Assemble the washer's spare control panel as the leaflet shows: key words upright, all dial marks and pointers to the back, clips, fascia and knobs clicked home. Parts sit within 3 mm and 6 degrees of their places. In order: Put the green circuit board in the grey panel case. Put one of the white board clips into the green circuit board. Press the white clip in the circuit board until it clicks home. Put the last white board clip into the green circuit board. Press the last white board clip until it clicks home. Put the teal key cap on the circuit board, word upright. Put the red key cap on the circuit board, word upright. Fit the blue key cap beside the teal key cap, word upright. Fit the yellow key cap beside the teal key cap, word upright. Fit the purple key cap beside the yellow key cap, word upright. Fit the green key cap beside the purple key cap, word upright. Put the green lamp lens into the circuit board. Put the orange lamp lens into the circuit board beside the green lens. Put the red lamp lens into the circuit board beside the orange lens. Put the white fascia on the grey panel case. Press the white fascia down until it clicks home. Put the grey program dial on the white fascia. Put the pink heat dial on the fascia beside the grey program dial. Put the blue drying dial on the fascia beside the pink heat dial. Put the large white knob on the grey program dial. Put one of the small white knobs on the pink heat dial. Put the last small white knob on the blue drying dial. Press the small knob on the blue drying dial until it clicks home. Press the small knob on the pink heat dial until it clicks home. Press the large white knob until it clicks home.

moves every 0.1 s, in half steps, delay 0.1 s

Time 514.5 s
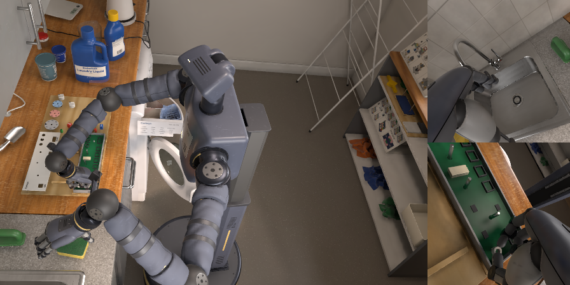C549 R414852479482598488582522552002t517534606i519559608m506545564r490542558l478541553e438785536 L439759375500600500598499517096t515512623i521394624m504394625r487393622l472396602e520759352

R502506501
R500506500
hold
hold
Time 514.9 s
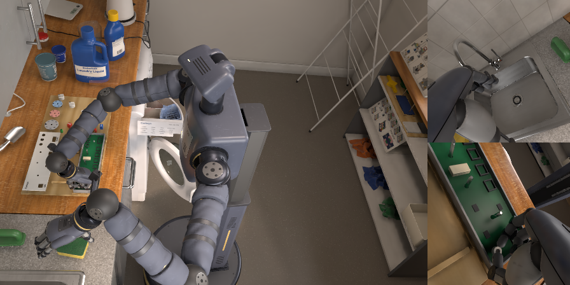C549 R414853479482598487582522552002t518534606i519558608m506545564r490542558l478541553e438785536 L439759375500600500598500517096t515512623i521394624m504394625r487393622l472396602e520759352

Rt501503499i500498499
Rt500501500i500499500
Rt500499500i500501500
Rt500497500i500502500
R500502500t500496502i500504500
